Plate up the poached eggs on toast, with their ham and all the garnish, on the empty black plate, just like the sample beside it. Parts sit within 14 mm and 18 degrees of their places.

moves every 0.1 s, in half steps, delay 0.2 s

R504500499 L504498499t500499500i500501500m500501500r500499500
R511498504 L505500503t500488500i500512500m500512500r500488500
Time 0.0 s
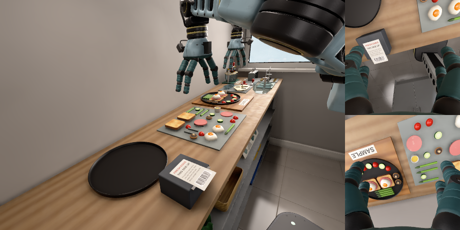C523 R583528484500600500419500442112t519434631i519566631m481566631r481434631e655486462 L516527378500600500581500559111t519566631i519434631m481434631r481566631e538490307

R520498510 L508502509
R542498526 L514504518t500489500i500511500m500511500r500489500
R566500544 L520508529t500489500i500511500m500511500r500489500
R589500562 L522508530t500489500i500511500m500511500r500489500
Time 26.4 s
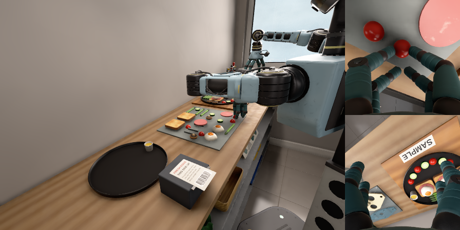C523 R631548524500600500406500465112t519434631i519566631m481566631r481434631e687506474 L584593459500600500512500599017t519516631i519482631m481491629r481510629e520535417

L411462442500482500500
L391482430500478500500
L381494423498476500500
L379500422498476500500
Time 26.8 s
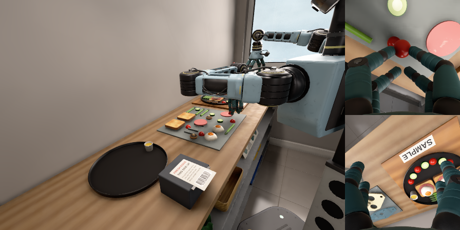C523 R631548524500600500406500465112t519434631i519566631m481566631r481434631e687506474 L571585451500600501503499600017t519516631i519482631m481491629r481510629e510532404

L381500421498476500500
L382500419498476502500
L382500419498476502500
L382500417498476502500
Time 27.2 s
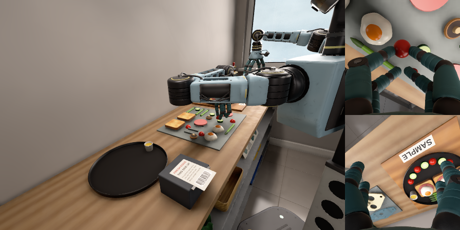C523 R631548524500600500406500465112t519434631i519566631m481566631r481434631e687506474 L551585438501600501489499599017t519516631i519482631m481491629r481510629e501533379

L382500417498474500500
L384500415498474500500
L385500412498474502500
L387500410498476502500e544500381
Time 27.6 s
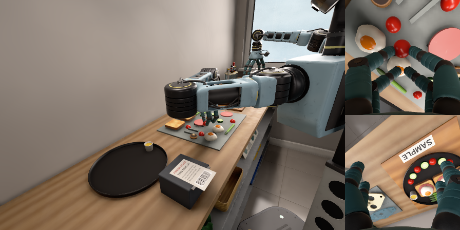C523 R631548524500600500406500465112t519434631i519566631m481566631r481434631e687506474 L530585425501600501474499597017t519516631i519482631m481491629r481510629e502532353

L389498410498476502500e548502393
L390498407498476500500e549504407
L390498407498474500500e551500419
L392500405498474502500e549500429
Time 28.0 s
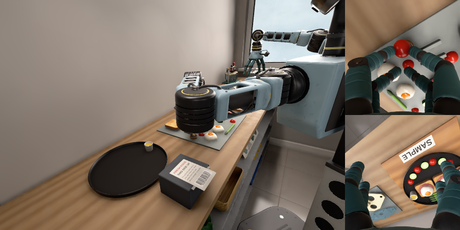C523 R631547524500600500406500465112t519434631i519566631m481566631r481434631e687507474 L511585410501600501461499592017t519516631i519482631m481491629r481510629e510532333

L394500405498474502500e546502444
L395500402498476502500e539502452
L395500400498476502500e535502463
L397500398498476502500e529500472
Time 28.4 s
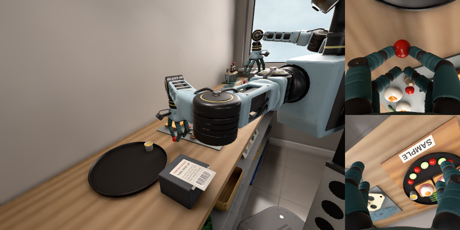C523 R631548524500600500406500465112t519434631i519566631m481566631r481434631e687506474 L492585395501600501448500585017t519516631i519482631m481491629r481510629e518533322

L398500396498474502500e521500480
L400498395498474502500e514500487
L400498395498476502500e507500495
L402498395498476502500e498498502
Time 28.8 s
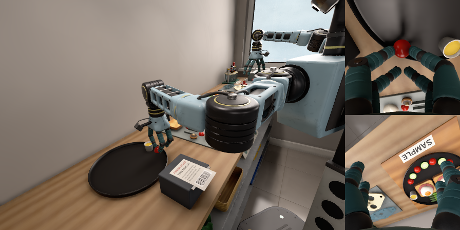C523 R631548524500600500406500465112t519434631i519566631m481566631r481434631e687506474 L475585378500600501436500577017t519516631i519482631m481491629r481510629e523533318

L404502396498476500500e491498508
L409510400498476502500e484498513
L419520410498478502500e481500516
L438538431498484502500e483502516
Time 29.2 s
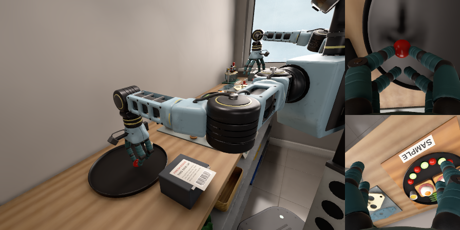C523 R631548524500600500406500465112t519434631i519566631m481566631r481434631e687506474 L458586361501600501426500567017t519516631i519482631m481491629r481510629e522533319

Re500502500 L458554453498490502500e485508515
L479556474
L491546487498498502500
L499528494
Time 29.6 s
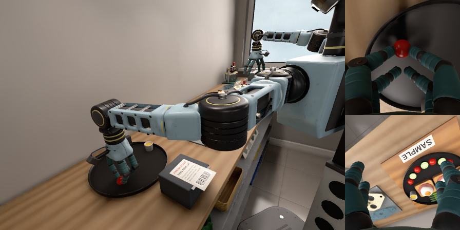C523 R631547524500600500406500465112t519434631i519566631m481566631r481434631e687507474 L449594352501600501421500561017t519516631i519482631m481491629r481510629e519534321

hold
hold
hold
hold
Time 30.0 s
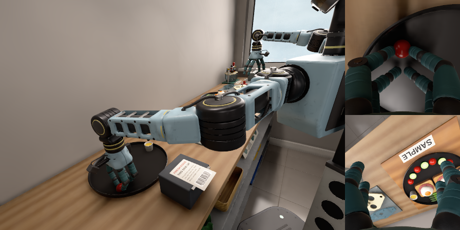C523 R631548524500600500406500465112t519434631i519566631m481566631r481434631e687507474 L448598351500600500421500561017t519516631i519482631m481491629r481510629e519534322

hold
L504498499
hold
hold
L504498499
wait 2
Lt500497499i500506498
Lt500499500i500502500
Lt500501500i500499500m500499500r500501500
Lt500503500i500497500m500496500r500504500
Lt500505500i500495500m500494500r500506500
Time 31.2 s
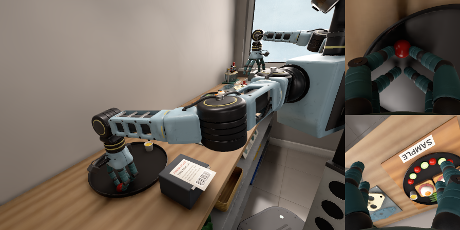C523 R631548524500600500406500465112t519434631i519566631m481566631r481434631e687507474 L449597351500600500420500561018t519517631i519482631m481491629r481510629e519534321

Lt500507500i500492499m500489501r500511501
Lt500505500i500494500m500490502
Li500497500m500492502r500507501
L502496500i500501500m500495501r500504501
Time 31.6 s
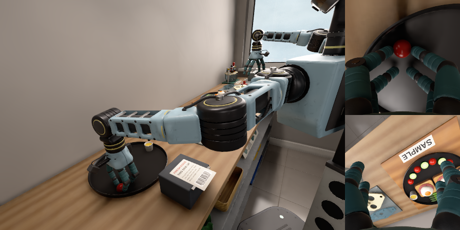C523 R631548524500600500406500465112t519434631i519566631m481566631r481434631e687507474 L449598351500600500421500561030t519523631i519476631m481483629r481518630e519534321

L502484500r500503501
L505468503m500498500
L515448513500504500500
L528436529500510500500
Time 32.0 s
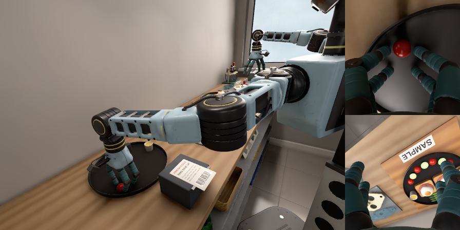C523 R631548524500600500406500465112t519434631i519566631m481566631r481434631e687507474 L449596351500600500421500561032t519524631i519475631m481477631r481523631e519534321

L550444556500518500500e508494490
L569464580500526500500e510500490
L585482600500532500500e507504493
L592492606500534498500e502504498
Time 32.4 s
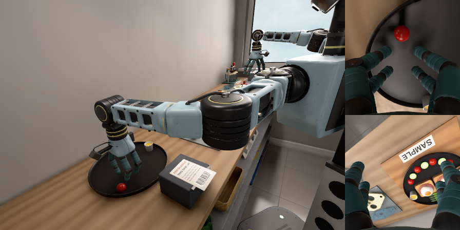C523 R631548524500600500406500465112t519434631i519566631m481566631r481434631e687507474 L454587358499600500425499566032t519524631i519476631m481476631r481524631e521532319

L596498608502534498500e495502505
L598500607502536498500e488500511
L600500605502536498500e483500518
L602500604502536498500e476500525
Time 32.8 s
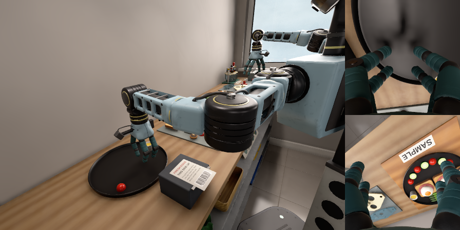C523 R631548524500600500406500465112t519434631i519566631m481566631r481434631e687507474 L469586375499600500439500579032t519524631i519476631m481476631r481524631e521533319

L603500602502536498500e471502530
L607500601502536498500e465502539
L609500597502536498500
L612498594502536498500
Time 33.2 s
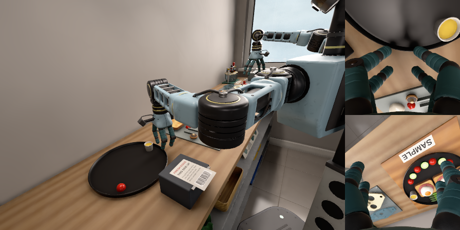C523 R631548524500600500406500465112t519434631i519566631m481566631r481434631e687507474 L486586393499600500457500590032t519524631i519476631m481476631r481524631e517533324

L615498590502536498500
L617498589502536498500
L620500585502536498500
L622500582502536498500
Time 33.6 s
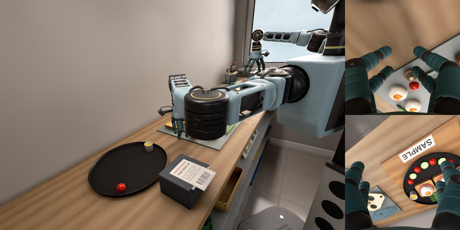C523 R631548524500600500406500465112t519434631i519566631m481566631r481434631e687507474 L504586409499600500477500597032t519524631i519476631m481476631r481524631e510532334

L625500578502536500500
L627500575502536500500
Re500502500 L628500571500536498500e471500634
L629500569500536498500
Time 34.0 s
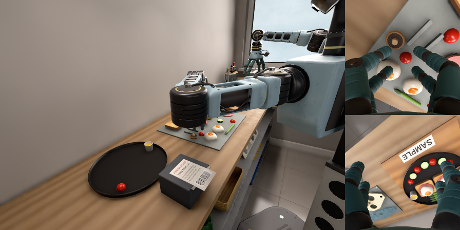C523 R631548524500600500406500465112t519434631i519566631m481566631r481434631e687507474 L525586422499600500498500600032t519524631i519476631m481476631r481524631e502532352

L631498566500536498500
L631498564502536500500
L630500560502536498500
L627502557502534498500e535500646
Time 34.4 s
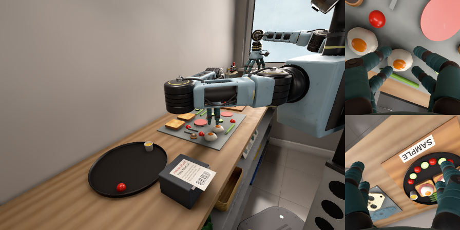C523 R631548524500600500406500465112t519434631i519566631m481566631r481434631e687507474 L546586434499600499519501598032t519524631i519476631m481476631r481524631e501532376

L620504552502532498500e546496632
L609504546502528498500
L586506536502522498500
L562504525502516498500
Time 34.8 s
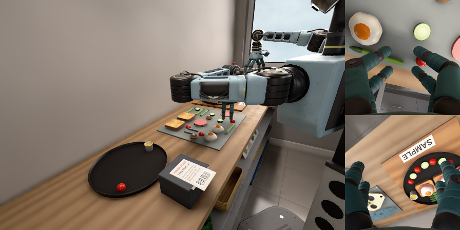C523 R631548524500600500406500465112t519434631i519566631m481566631r481434631e687507474 L567586444499600500537500593032t519524631i519476631m481476631r481524631e508532399

L535502512
hold
hold
L502500500500500500500
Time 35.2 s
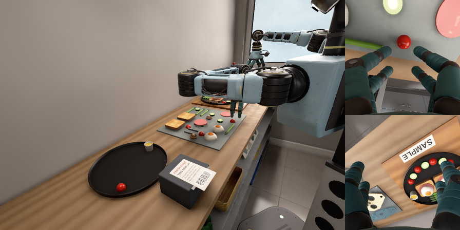C523 R631548524500600500406500465112t519434631i519566631m481566631r481434631e687507474 L577587448500600500546500589032t519524631i519476631m481476631r481524631e512532407

hold
hold
hold
hold
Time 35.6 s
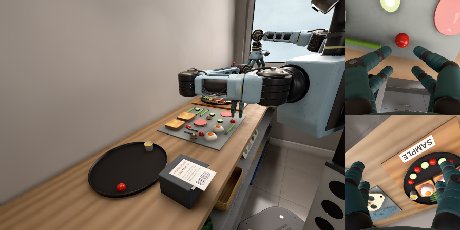C523 R631548524500600500406500465112t519434631i519566631m481566631r481434631e687507474 L577587448500600500546500589032t519524631i519476631m481476631r481524631e512532407

hold
L497500496
hold
hold
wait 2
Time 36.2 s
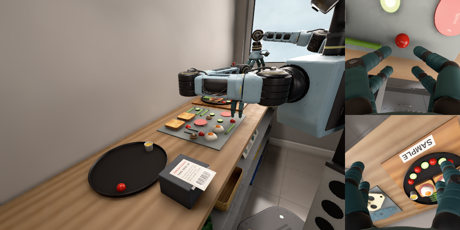C523 R631548524500600500406500465112t519434631i519566631m481566631r481434631e687507474 L577587448500600500546500589032t519524631i519476631m481476631r481524631e512532407

L502508498t500502500i500498500m500498500r500502500
L502518498
L502534498r500502500
L500544498
L500544498
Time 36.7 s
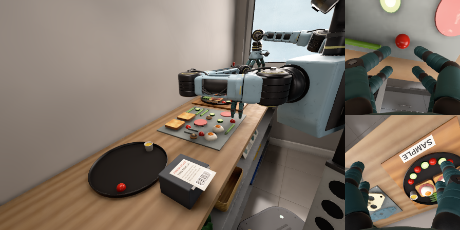C523 R631548524500600500406500465112t519434631i519566631m481566631r481434631e687507474 L577589448500600500546500589035t519526631i519474631m481475631r481525631e512534407

L500534498
L500520498
hold
L502502498
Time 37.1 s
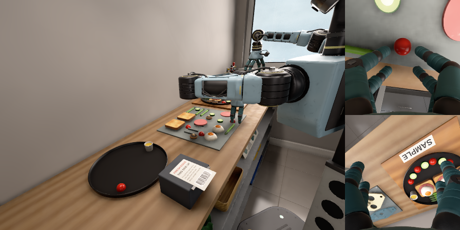C523 R631548524500600500406500465112t519434631i519566631m481566631r481434631e687507474 L577596448500600500546500589036t519526631i519474631m481474631r481526631e512536407

hold
hold
Lt500488500i500512500m500512500r500488500
hold
Lt500492500i500509500m500508500r500491500
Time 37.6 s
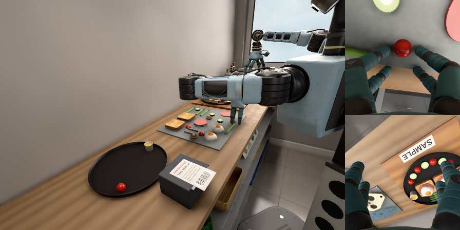C523 R631548524500600500406500465112t519434631i519566631m481566631r481434631e687507474 L577597448500600500546500589035t519526631i519474631m481475631r481526631e512537407

Lt500497498i500506498m500505498r500494498
hold
Lt500495498i500508497m500505498r500495498
Li500507498
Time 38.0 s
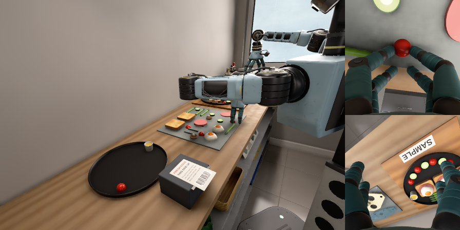C523 R631548524500600500406500465112t519434631i519566631m481566631r481434631e687507474 L577596448500600500546500589018t519517631i519482631m481485630r481514631e512537407

hold
hold
hold
L500486498
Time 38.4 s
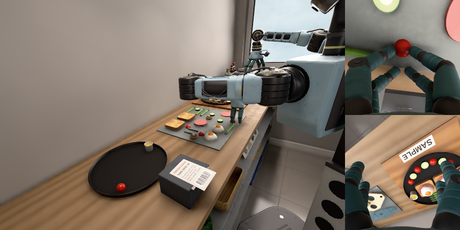C523 R631548524500600500406500465112t519434631i519566631m481566631r481434631e687507474 L577597448500600500546500589017t519516631i519482631m481489629r481511629e512537407

L498472498500502500500
L486452492500506500500
L471440485500512500500
L444446472500524500500
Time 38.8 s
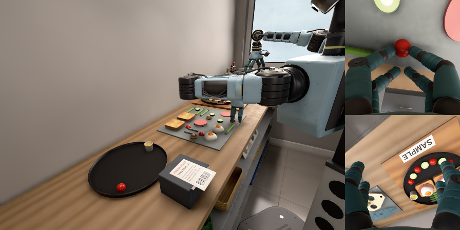C523 R631548524500600500406500465112t519434631i519566631m481566631r481434631e687507474 L577594448500600500546500589017t519516631i519482631m481489629r481510629e512535406

L417460463500534500500
L399480454500542502500
L391492452500544502500
L390498448498546502500
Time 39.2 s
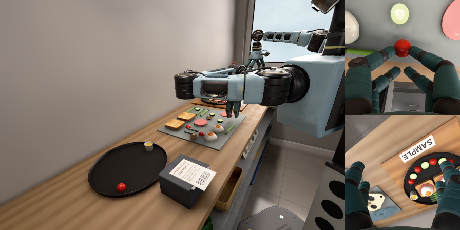C523 R631548524500600500406500465112t519434631i519566631m481566631r481434631e687507474 L567585444501600500558499581017t519516631i519482631m481489629r481510629e505532394

L390500448498546502500
L392500446498546502500
L393500443498546500500
L395500441498546500500
